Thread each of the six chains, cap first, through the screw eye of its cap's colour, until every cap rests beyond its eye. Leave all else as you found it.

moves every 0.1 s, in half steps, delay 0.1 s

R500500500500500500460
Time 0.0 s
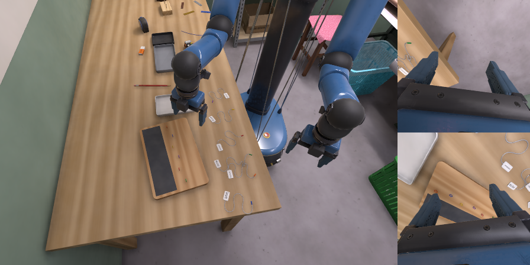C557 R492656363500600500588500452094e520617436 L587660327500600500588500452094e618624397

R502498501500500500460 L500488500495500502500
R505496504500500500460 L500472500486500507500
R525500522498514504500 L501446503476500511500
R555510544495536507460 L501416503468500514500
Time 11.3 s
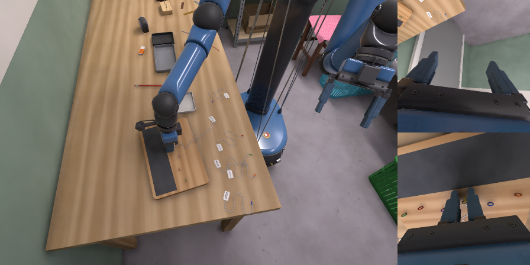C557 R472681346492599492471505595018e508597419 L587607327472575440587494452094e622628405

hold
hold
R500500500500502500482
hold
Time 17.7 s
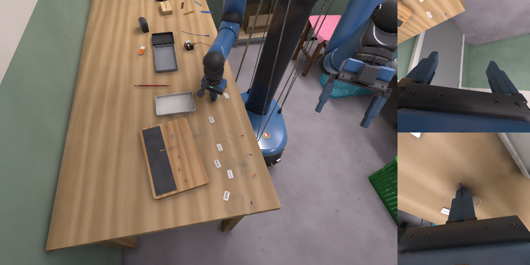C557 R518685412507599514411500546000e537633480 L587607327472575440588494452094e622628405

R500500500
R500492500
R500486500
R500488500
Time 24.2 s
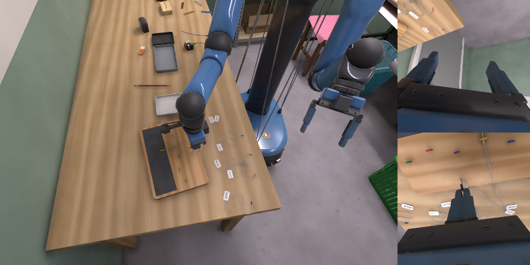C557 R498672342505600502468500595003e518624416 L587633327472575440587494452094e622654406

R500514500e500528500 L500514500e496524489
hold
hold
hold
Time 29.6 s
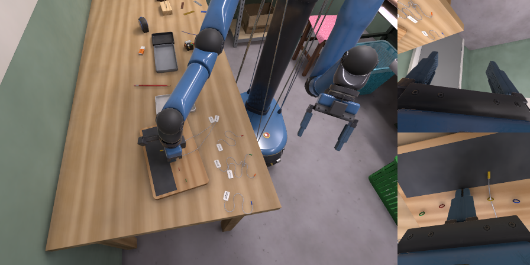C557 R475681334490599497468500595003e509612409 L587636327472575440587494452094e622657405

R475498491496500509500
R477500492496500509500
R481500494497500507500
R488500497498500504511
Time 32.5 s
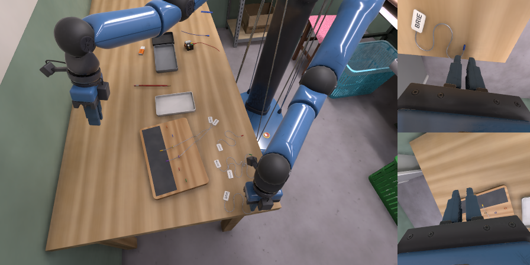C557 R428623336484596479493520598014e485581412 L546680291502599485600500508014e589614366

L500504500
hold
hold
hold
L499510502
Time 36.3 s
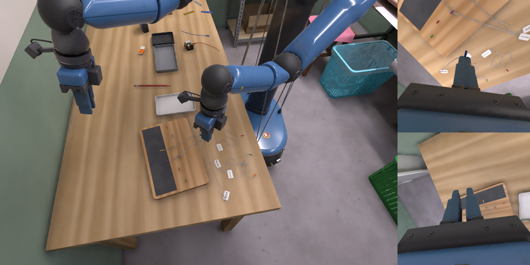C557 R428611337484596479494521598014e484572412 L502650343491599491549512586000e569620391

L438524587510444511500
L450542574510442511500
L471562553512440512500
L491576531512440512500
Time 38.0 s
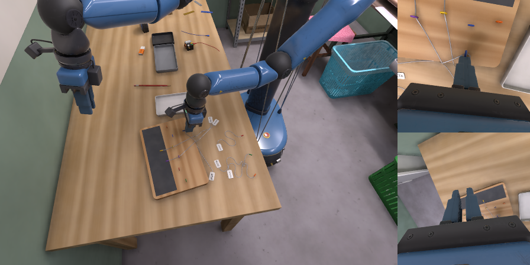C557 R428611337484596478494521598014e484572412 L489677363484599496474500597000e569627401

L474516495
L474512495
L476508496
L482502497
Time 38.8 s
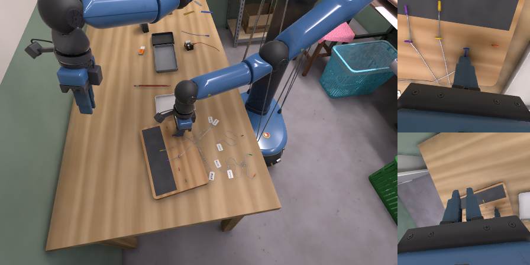C557 R428611337484596478494521598014e484572412 L481681361483598495474500597000e562615398

L488500497
L490500498
L492500499500500500508
hold
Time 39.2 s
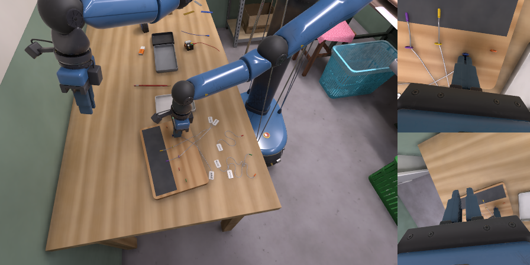C557 R428611337484596478494521598014e484572412 L479681360483599496474500597002e559610397

hold
hold
hold
L503496499500500500497
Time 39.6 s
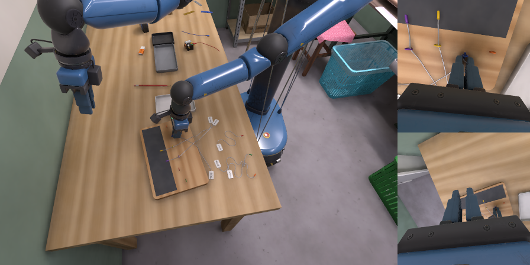C557 R428611337484596478494521598014e484572412 L478681360483599496474500597009e559609397

L503492499
L500492500
hold
hold
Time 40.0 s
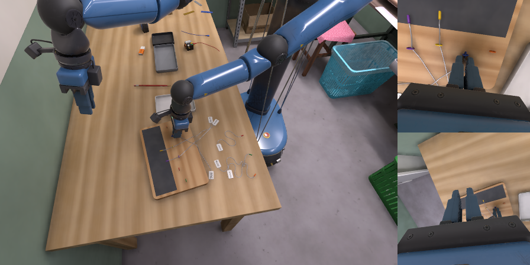C557 R428611336484596478494521598014e484572412 L478680360483599496474500597005e559610397

L502500501500500500508
hold
hold
hold
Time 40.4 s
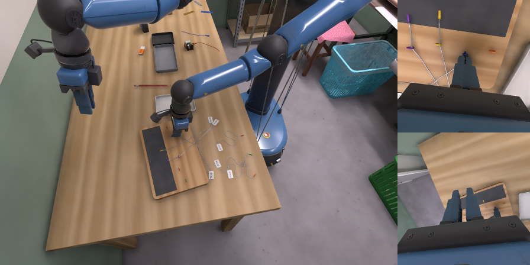C557 R428611337484596478494521598014e484572412 L479680360484599496474500597009e560611397

hold
R489498510499502502500 L500482500
R474500524499504502500 L502460501501500498500
R453500543500510500500 L504428502501502494500
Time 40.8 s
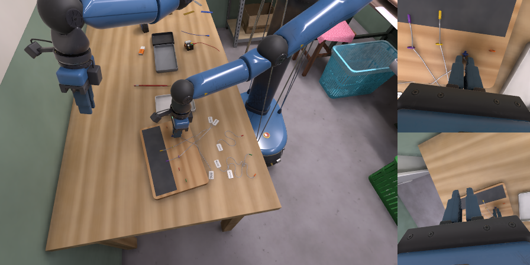C557 R426611338483596478495521598014e483575413 L479677360484599496474500597009e560611397

R436498557500514500500 L506400502502504490500
R433498558500514500500 L506382502503502488500
R443500551500512500500 L508380501503502488500
R463498536500508500500 L508392501503502488500
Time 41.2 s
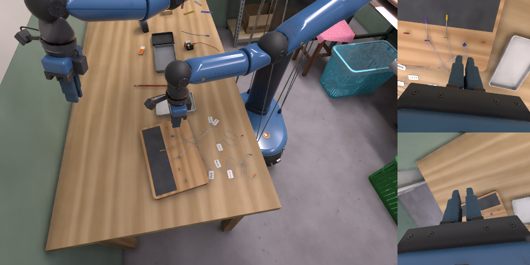C557 R413611349481596480505521598014e476574419 L480655360490600497476500597009e557603396

R479500519500506500500 L508412501502502490500
R491498507 L506438501501502494500
R498498504 L504464500502502496500
L502482501
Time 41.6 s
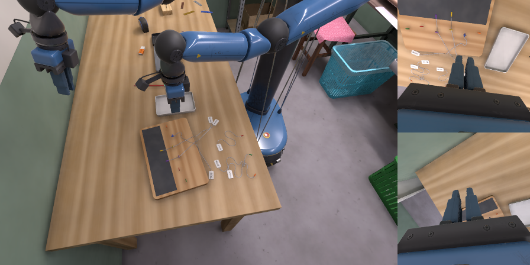C557 R409611353480596481508521597014e475573420 L481638360496600499477500597009e554594395

hold
hold
hold
R503502499 L500502500
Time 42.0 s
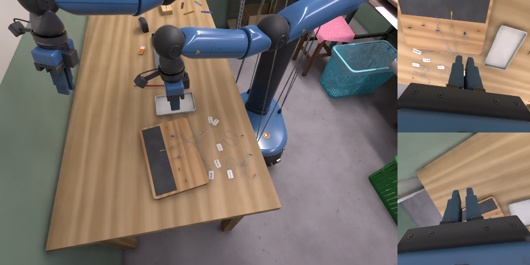C557 R408611353480596481508521597014e475573420 L481637361497600499478500598009e554594395

R500512500e500506500 L500510500e500508500
R500524500e500520500 L500522500e500522500
R500534500e500534500 L500534500e500534500
R500542500e500544500 L500544500e500540500
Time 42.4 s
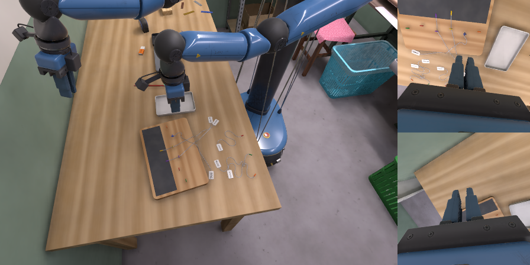C557 R409616353480596481508521597014e475578420 L481642361497600499478500597009e554598395

R500542500e500544500 L500544500e500540500
R500542500e500542500 L500542500e500540500
R502538501e500538500 L502538501e500540500
R502534501e500536500 L501534503e500536500
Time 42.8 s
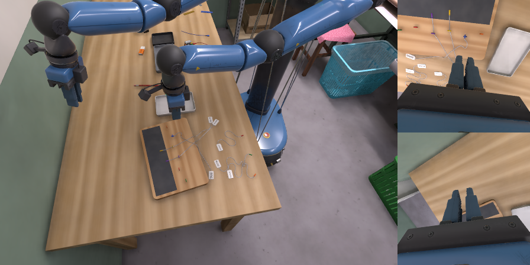C557 R409626353480596481508521597014e475588420 L481652360497600499478500597009e554607395

R500532500e500534500 L499532502e500534500
R500536500e500536500 L500536500e500538500
R500538500e500540500 L500540500e500540500
R500540500e500540500 L500540500e500540500
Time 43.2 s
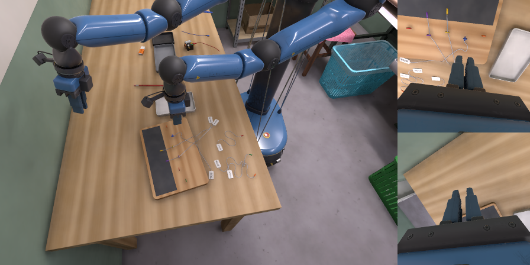C557 R409634353480596481508521597014e475596420 L481660361497600499478500597009e554616395

R502540501e500540500 L502540501e500540500
R502530501e500534500 L502532501e500534500
R502526501e500528500 L500528500e500530500
R499530502e500530500 L500530500e498532499
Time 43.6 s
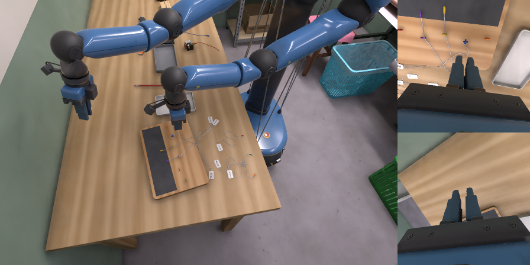C557 R409642353480596481508521597014e475604420 L481668361497600499478500597009e554623395

R499538502e500538500 L500536500e500538500
R500540500e500540500 L500540500e500542500
R500538500e500538500 L500538500e500542500
R502528501e500532500 L502528501e498538499
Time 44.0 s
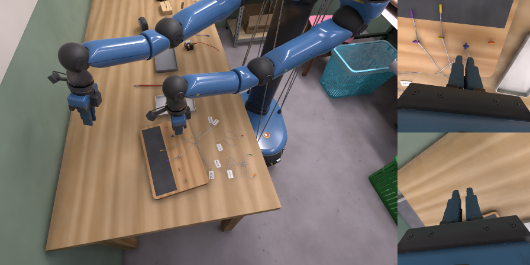C557 R408651353480596481508521597014e475612420 L481677361497600499478500597009e554632395

R502518501e500520500 L502516501e498524499
hold
hold
hold
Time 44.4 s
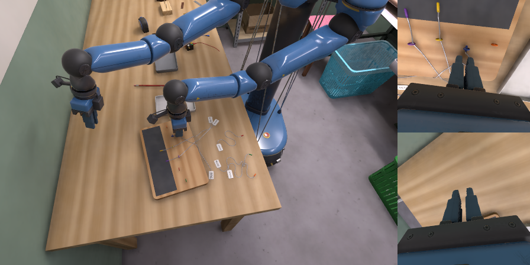C557 R409653353480596481508521597014e475615420 L481678361497600499478500597009e554635395

hold
L500502500
L500502500
L496508500
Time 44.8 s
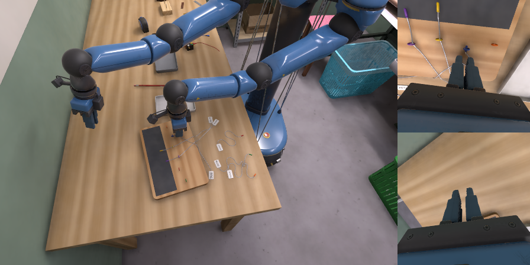C557 R409653353480596481508521597014e475615420 L481679360497600499478500597009e554635395

L494514499
L496514500
L498510499
L500504500
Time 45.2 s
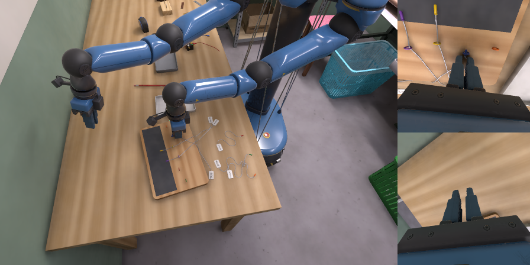C557 R409653353480596481508521597014e475615420 L480681360497600499478500597009e553634395

L500504500500500500497
hold
hold
hold
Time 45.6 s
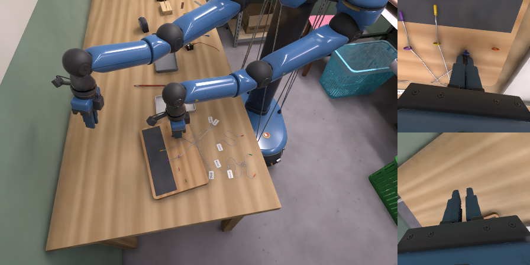C557 R409653353480596481508521597014e475615420 L480681360497600499478500597002e553633395

hold
hold
hold
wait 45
L500502500
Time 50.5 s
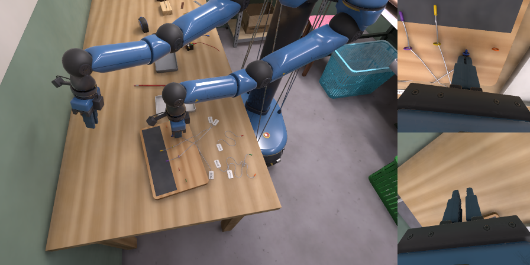C557 R409653353480596481508521597014e475615420 L480681360497600499478500597002e553633395

L500500500
L498496499
L496494500
L494494499
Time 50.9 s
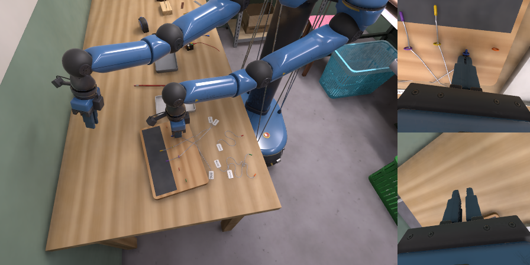C557 R409653353480596481508521597014e475615420 L480681360497600499478500597002e553632395

L496496500
L496498498500500500507
hold
hold
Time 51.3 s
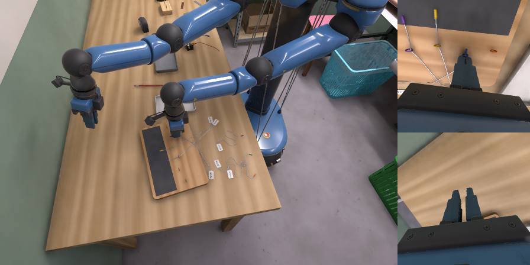C557 R409653353480596481508521597014e475615420 L478681360497600499478500597002e552628394

hold
L499498502
L499494502
L500490500
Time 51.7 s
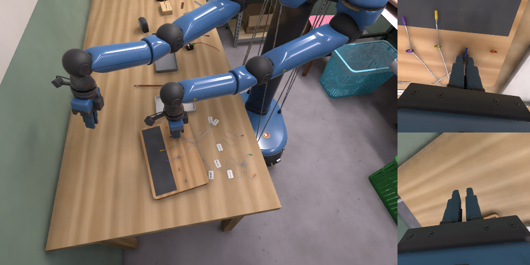C557 R409653353480596481508521597014e475615420 L478680360497600499478500597008e552628394

hold
hold
L500498500
L496492500498500504500
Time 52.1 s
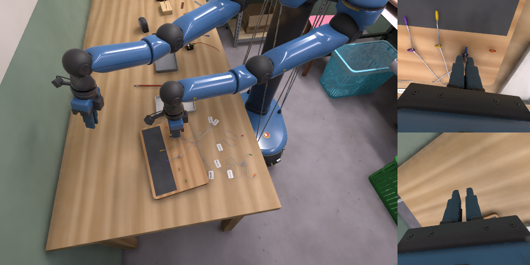C557 R409653353480596481508521597014e475615420 L478679360497600499478500597008e552628394

L490486498498500510500
L480490496497502516500
L470494494496502520500
L467498495497502518500
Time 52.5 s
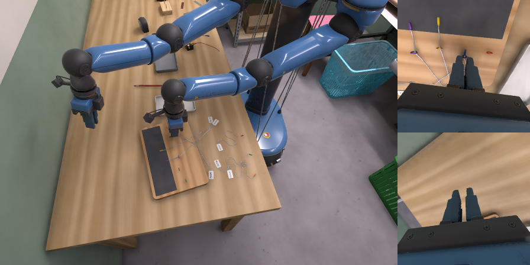C557 R409653353480596481508521597014e475615420 L475677359488599497479500598008e553633395

L470502494496502514500
L480512496
L492520499
L500518500
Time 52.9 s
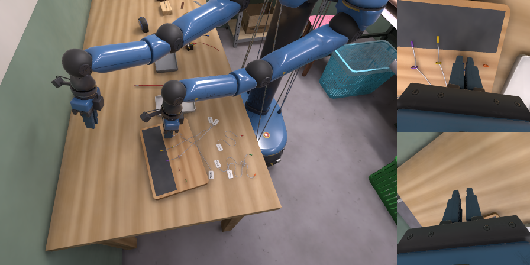C557 R409653353480596481508521597014e475615420 L469679358480598496480500598008e553632395

L502512501
hold
hold
L500500500500500500492
hold
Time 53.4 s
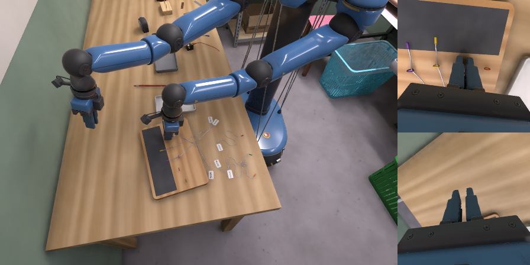C557 R409653353480596481508521597014e475615420 L470681358480598496479500598008e553633395

hold
hold
hold
hold
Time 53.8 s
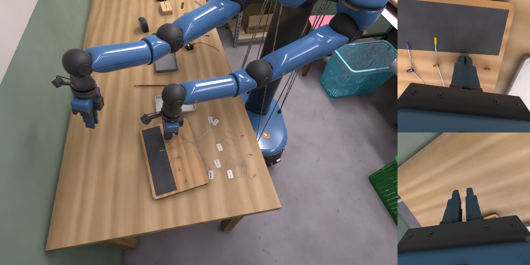C557 R409653353480596481508521597014e475615420 L470681358480598496480500598002e553633395

L498498499499500502500
L494496498499500506500
L486496496498500510500
L483494495497500512500
L479494493499500513500
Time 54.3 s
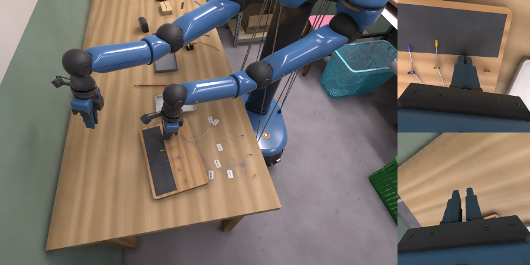C557 R409653353480596481508521597014e475615420 L467681357475597494479500598002e554635395

L477496492498500514500
L477496492495500515500
L479498493496500514500
L483498495498500510500
